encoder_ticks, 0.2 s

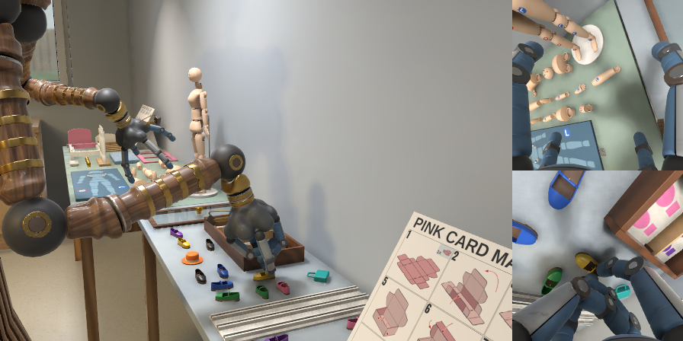R joints 80 21 -91 108 14 -88 19, 640 -286 31, 34 -3 -94, 94 -2 34, 0, tips 0 35 115, 12 0 175, 0 -8 140, -12 0 175. L joints 107 69 -129 144 8 -81 165, 447 467 180, 52 35 -78, 45 -89 -10, 195, tips 0 110 179, 110 0 179, 0 -110 179, -110 0 179. Torso joints 460. Base. Camera 278 -1301 500, 30 93 -21, 95 -31 0
2954,2286,1009,3275,2205,1051,2262,0,0,35,115,12,0,175,0,-8,140,-12,0,175,3265,2834,580,3688,2138,1123,3926,195,0,110,179,110,0,179,0,-110,179,-110,0,179,460,0,0,2048

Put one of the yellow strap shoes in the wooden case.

2944,2288,1019,3295,2207,1028,2268,0,0,34,121,-3,0,165,0,-15,128,3,0,165,3265,2834,579,3688,2138,1123,3926,195,0,110,179,110,0,179,0,-110,179,-110,0,179,460,0,0,2048
